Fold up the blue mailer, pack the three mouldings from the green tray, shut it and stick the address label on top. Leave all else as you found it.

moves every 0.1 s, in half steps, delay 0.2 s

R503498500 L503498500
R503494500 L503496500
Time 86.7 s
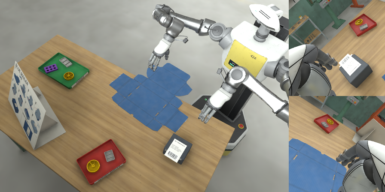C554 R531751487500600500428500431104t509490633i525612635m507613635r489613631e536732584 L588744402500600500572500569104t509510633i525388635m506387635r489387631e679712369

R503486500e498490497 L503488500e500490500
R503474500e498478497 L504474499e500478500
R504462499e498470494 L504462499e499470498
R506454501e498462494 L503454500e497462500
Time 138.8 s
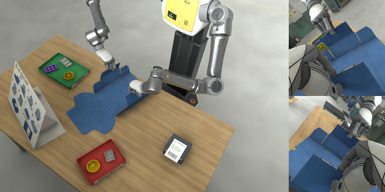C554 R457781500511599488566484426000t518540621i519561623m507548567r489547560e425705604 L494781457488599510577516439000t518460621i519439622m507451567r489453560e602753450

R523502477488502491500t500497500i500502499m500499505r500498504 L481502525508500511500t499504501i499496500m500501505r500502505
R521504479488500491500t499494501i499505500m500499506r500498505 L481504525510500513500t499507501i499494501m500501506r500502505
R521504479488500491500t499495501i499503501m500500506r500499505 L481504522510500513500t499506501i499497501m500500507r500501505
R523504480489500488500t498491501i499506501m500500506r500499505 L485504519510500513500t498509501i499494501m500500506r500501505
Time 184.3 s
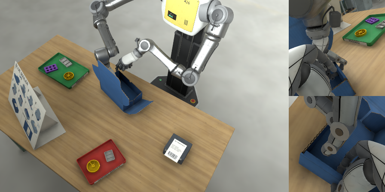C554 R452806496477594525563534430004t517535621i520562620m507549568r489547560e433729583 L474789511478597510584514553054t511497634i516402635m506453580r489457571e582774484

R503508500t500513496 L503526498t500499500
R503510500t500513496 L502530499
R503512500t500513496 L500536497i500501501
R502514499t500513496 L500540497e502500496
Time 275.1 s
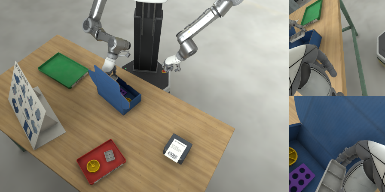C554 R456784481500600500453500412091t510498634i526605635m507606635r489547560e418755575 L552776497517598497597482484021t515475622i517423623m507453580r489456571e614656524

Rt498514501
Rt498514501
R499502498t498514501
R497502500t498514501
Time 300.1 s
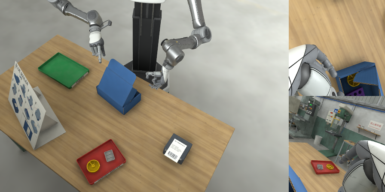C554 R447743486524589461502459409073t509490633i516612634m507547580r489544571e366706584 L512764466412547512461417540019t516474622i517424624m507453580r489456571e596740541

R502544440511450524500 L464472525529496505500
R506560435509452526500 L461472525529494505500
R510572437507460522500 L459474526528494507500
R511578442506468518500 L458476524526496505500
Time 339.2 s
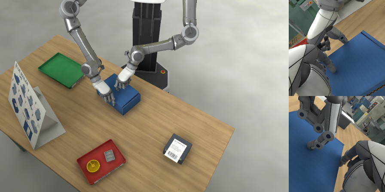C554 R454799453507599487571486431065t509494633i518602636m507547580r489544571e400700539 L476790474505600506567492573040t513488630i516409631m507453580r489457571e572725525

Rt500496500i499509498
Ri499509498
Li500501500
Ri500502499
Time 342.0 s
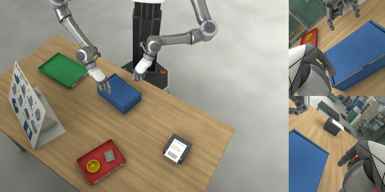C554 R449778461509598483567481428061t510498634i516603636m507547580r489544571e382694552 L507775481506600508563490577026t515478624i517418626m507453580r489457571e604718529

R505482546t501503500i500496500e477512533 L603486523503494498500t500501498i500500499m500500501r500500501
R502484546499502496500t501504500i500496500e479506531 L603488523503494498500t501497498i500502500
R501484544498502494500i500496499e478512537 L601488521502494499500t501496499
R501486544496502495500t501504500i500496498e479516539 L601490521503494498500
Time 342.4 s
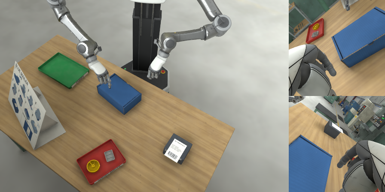C554 R449775470512597481565478427054t511502634i516597636m507547580r489544571e376698562 L530772485506599509559489580026t515480623i517422623m507453580r489456572e623713537

R501484544496504495500t501504500i500495496 L601488521503492498500t500495499i501505499r500500499
R501484544t501504499i500495495 L601488521503492498500t501486497i503515495m500500497r500500497
R501484544498502497500t501504497i500495495 L600490522503492498500t500498500i500499500m501500500r500500499
R501484544496502495500t501505495i500496495 L598490523502492499500m500500501r500500501
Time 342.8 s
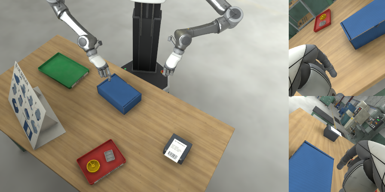C554 R450771480514597478562474426045t512507634i516590632m507547580r489544571e371701571 L552770490507599511555487583017t516474621i518428622m507453580r489457571e640706549

R501484544498504494500t501504495i500495495 L598490526502492499500m500500502
R501486544499504496500t501504495i500495495 L596488527503492498500
R501486544498502497500t501504495i500495497 L596486530503492498500
R501484544498502497500t501504495i500496498 L594486531503490500500
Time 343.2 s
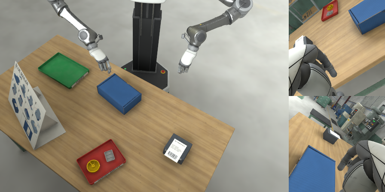C554 R450768489517596476559471425036t513513628i517584625m507547580r489544571e367704581 L573768495507599512550486586020t516475622i517423623m507453580r489457571e653695563

R500484546496502495500t501504496i500496500 L594486534502490499500
R500486546496502495500i501495500 L593486540503492498500
R498486544498504497500t501503499i501495500 L593482543503492498500
R500486540498504497500t501503500i501495500 L583482540503492498500
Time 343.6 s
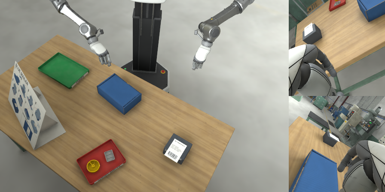C554 R450765498519594473557467425029t514518623i517578624m507547580r489544571e364706590 L594765502507599514544484589020t516475622i517423623m507453580r489457572e661682578

R501492524t501504500i501495500 L549490525
R500498510i500495500 L517496509
Rt500503500i500495500
Rt501504500i500495500
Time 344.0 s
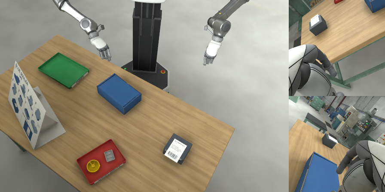C554 R450763504520594472556466424022t515522623i518572624m507547580r489544571e363707596 L606762508507599516540483590020t516475622i517423623m507453580r489457572e664672586

Rt501505500i501495500
Rt501505500i501495500 L498498504
R498498504t501505500i501495500 L496498505
R497498502t501505500i500495500 L495500504
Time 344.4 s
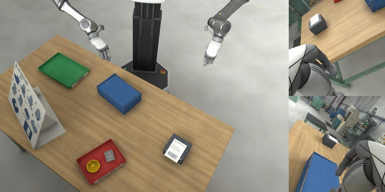C554 R450763504520594472556466424014t516527623i519567624m507547580r489544571e363707596 L606763508507598516540482590020t516475622i517423623m507453580r489457572e663672586

Rt501505500i500495500
Rt501506500i500495500
Rt501506500i501495500
Rt501506500i501494500
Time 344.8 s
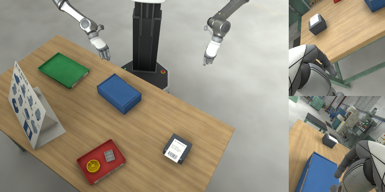C554 R450763504520594472556466424005t517533623i519561624m507547580r489544571e363707596 L605763508507598516540482590020t516475622i517423623m507453580r489457572e663672585

Rt501506500
Rt501506500
Rt501506500
Rt501506500 B501504499
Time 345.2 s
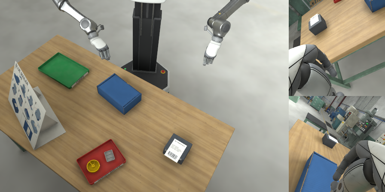C554 R450763504520594472556466424000t518540623i520556624m507547580r489544571e363707596 L605763508507598516540482590020t516475622i517423623m507453580r489457572e663672585

Rt500503499i500497498 B501508497
Rt501506497i501493496m500500496r500500497 B502513495
Rt500503498i500496498 B503518493
Rr500500497 B504522491
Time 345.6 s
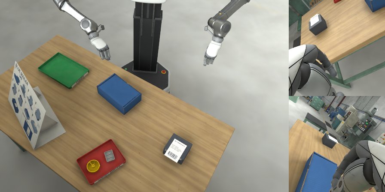C554 R451763504520594472555466424000t518543623i520555624m507547579r489544571e366707596 L607763506508598516541482590020t516475622i517423623m507453580r489457572e666672583

Rm500500497r500500497 B505526490
Ri501497498r500501497 B505530489
B506535487
Rt501502499i501498498m500500499 B507539485
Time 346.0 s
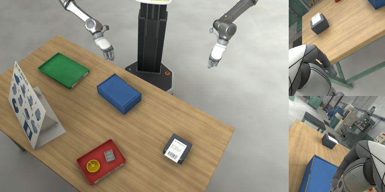C554 R459763503519594471553466422000t518543622i520555624m507547575r489544566e376707598 L615763501508598516544482588020t516475622i517423623m507453580r489457572e676672576

B507542484
B508545483
B509549481
B510553479
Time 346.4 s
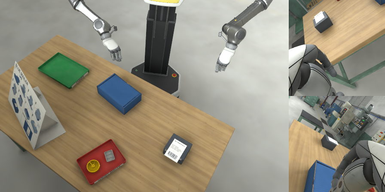C554 R471763501517594470549466420000t518543622i520556623m507547574r489545565e392707600 L626763491509598515548482586020t516475622i517423623m507453580r489457572e691672564

B510556478
B511559478
Ri500498499 B511561477
B512564476
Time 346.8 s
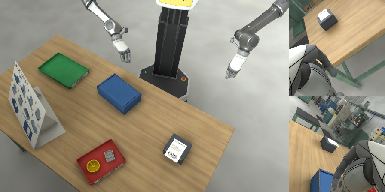C554 R486763498515594469543466417000t518543622i520556623m507547574r489545565e414707602 L640763478510598515553482583020t516475622i517423623m507453580r489457572e710672546

B512566475
B512567474
B513569473
B514571473
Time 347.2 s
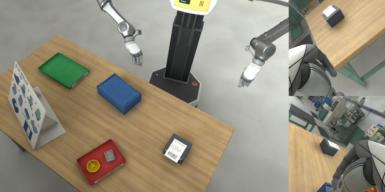C554 R504763492513594468537466414000t518543622i520556623m507547574r489545565e440707602 L657763461511598514560482578020t516475622i517423623m507453580r489457572e731672523

B514572473
B513572472
B513573472
B514573472
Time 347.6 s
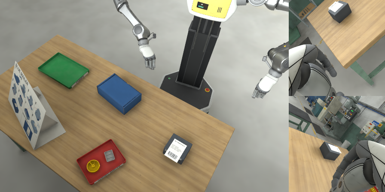C554 R523763485510594467529466411000t518543622i520556623m507547574r489545565e469707599 L672763441512598513566482573020t516475622i517423623m507453580r489457572e752672496

B514573472
Rt500501499 B514572472
B513571473
B513571473
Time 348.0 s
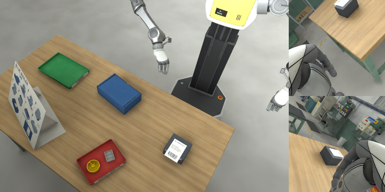C554 R542763476507594467522466409000t518543622i520556623m507547574r489545565e498707595 L687763419513598512572482567020t516475622i517423623m507453580r489457572e770672468

B513570473
B513568474
Rt500502500 B513567474
B512565475
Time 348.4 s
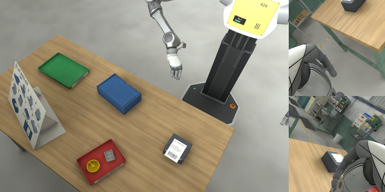C554 R559763466504594466514466407000t518542622i520555623m507547574r489545565e525707588 L699763397514598511577482561020t516475622i517423623m507453580r489457572e786672439

B511562476
B511559477
B511557478
B510555479
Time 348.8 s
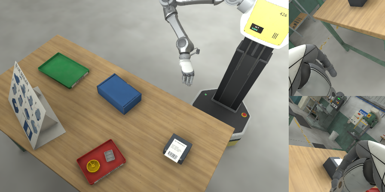C554 R574763456502594466507466406000t518542622i520556623m507547574r489545565e549707580 L708763376515598510582482555020t516475622i517423623m507453580r489457572e798672412

B509551481
B508548482
B508544483
B507540484
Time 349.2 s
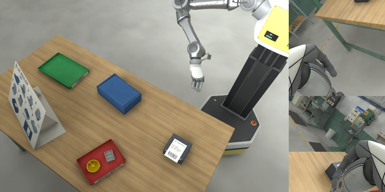C554 R586763446500594466501466406000t518542622i520556623m507547574r489545565e568707572 L715763359515598509585482550020t516475622i517423623m507453580r489457572e807672389

B506536486
B506532488
B505528490
B504524491
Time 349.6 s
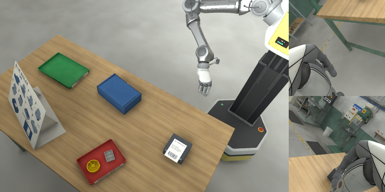C554 R593763439498594466497466406000t518542622i520556623m507547574r489545565e581707565 L718763347516598508587482546020t516475622i517423623m507453580r489457572e812672372

B503520492
B503515494
B502510496
Rt500502499 B501506498
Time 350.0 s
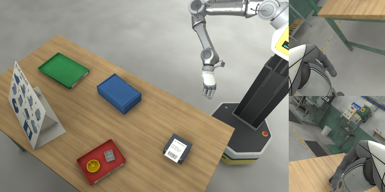C554 R598763435497594466495466406000t518542622i520556623m507547574r489545565e588707562 L720763339516598508588482544020t516475622i517423623m507453580r489457572e814672363

hold
hold
hold
hold
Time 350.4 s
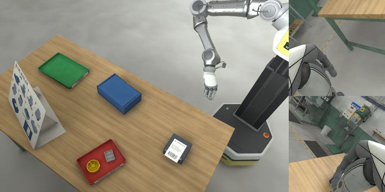C554 R598763434497594466495466406000t518542622i520556623m507547574r489545565e589707561 L721763338516598508588482544020t516475622i517423623m507453580r489457572e815672361

hold
hold
B501502498
B503507493
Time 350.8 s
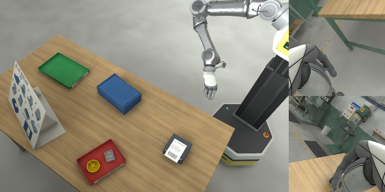C554 R598763434497594466495466406000t518542622i520556623m507547574r489545565e589707561 L721763338516598508588482544020t516475622i517423623m507453580r489457572e815672361

B505513486
B507518480
B509524475
B512529469
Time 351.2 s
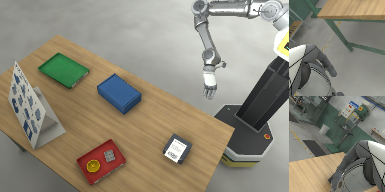C554 R598763435496594466491466407000t518542622i520556623m507547574r489545565e594707561 L716762334516598507590482540020t516475622i517423623m507453580r489457572e812672353

B515534463
B517539458
B518543454
B520547449
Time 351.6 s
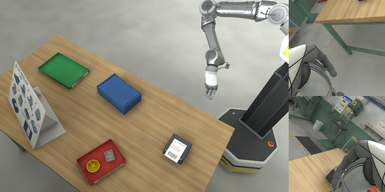C554 R598763435493594466481466408000t518542622i520556623m507547574r489545565e609707561 L705763322517598505594482530020t516475622i517423623m507453580r489457572e802672330

B522551445
B524554441
B526557437
B527560434
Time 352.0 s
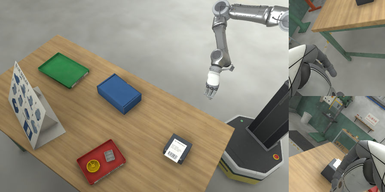C554 R599763435487594468466466413000t518542622i520556623m507547574r489545565e630707557 L686763306517598502597482514020t516475622i517423623m507453580r489457572e782672298

B528562432
Rt500502499 B529564430
B530565429
B530566428
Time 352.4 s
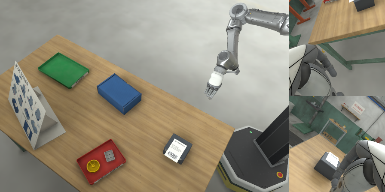C554 R600763435481594472448466422000t518543622i520556623m507547574r489545565e655707549 L658763291518598499598482494020t516475622i517423623m507453580r489457572e750672263

B530566428
B530566428
B530565428
B530564430
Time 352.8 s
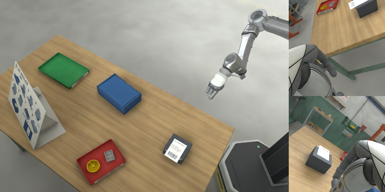C554 R600763435475594477432466435000t518543622i520556623m507547574r489545565e680707533 L625763281517598495594482472020t516475622i517423623m507453580r489457572e709672234

B529563432
B527561433
B526558436
B525555440
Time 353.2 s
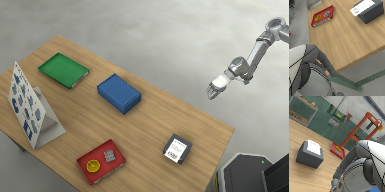C554 R601763434471594483420466451000t518543622i520556623m507547574r489545565e699707514 L592763279516598491586482453020t516475622i517423623m507453580r489457572e665672215

B523552443
B521548446
B520545451
B518541457
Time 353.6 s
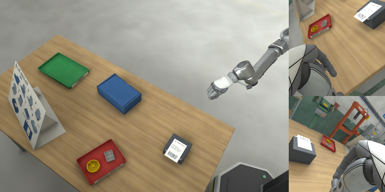C554 R601763434468594488413466465000t518543622i520556623m507547574r489545565e713707496 L566763283514598489577482438020t516475622i517423623m507453580r489457572e626672207

B515535462
B512530467
B510526472
B508521478
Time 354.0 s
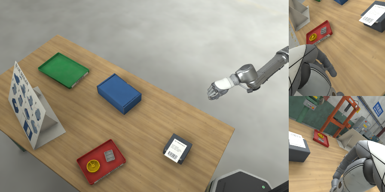C554 R601763434467594492409466476000t518543622i520556623m507547574r489545565e719707481 L548763288512598487569482429020t516475622i517423623m507453580r489457572e599672206

B506515484
B504509490
hold
hold
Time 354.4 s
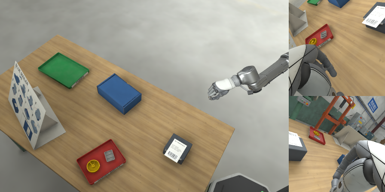C554 R602763434466594494408466481000t518543622i520556623m507547574r489545565e722707475 L540763291512598487565482426020t516475622i517423623m507453580r489457572e587672206

hold
hold
hold
hold
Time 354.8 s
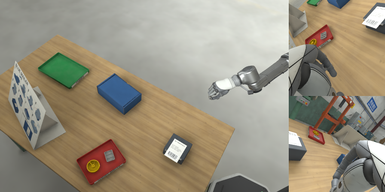C554 R602763434466594494408466481000t518543622i520556623m507547574r489545565e722707475 L541762291511598487565482426020t516475622i517423623m507453580r489457572e587672206

L485504539514518502500
L469510579527534502500
L466516594534542502500
L471522595537544502500
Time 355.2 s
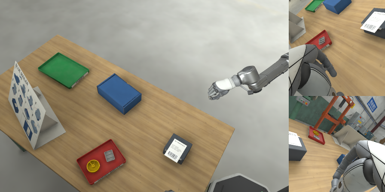C554 R602763434466594494408466481000t518543622i520556623m507547574r489545565e722707475 L537764300510599495555490417021t516475622i517423623m507453580r489457572e583677209

L485530589537544502500
L500538583536544505500e463566551
L523550576536544505500e486608541
L541562567537544502500
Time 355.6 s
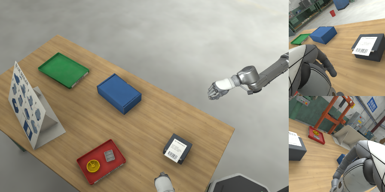C554 R602763434466594494408466481000t518543622i520556623m507547574r489545565e722707475 L533771320511598518524515404021t516475622i517423623m507453580r489457572e574688219

L546564563537544502500
L542562566538544504500
L531556574538546504500
L516548583538548504500
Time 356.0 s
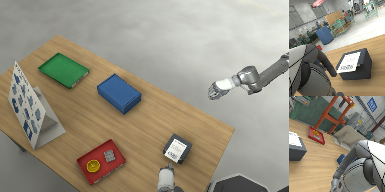C554 R602763434466594494408466481000t518543622i520556623m507547574r489545565e722707475 L542785336519590540492542410021t516475622i517423623m507453580r489457572e577718230

L499540588537546502500
L491532587535544503500
L493520560522532503500
L501506524
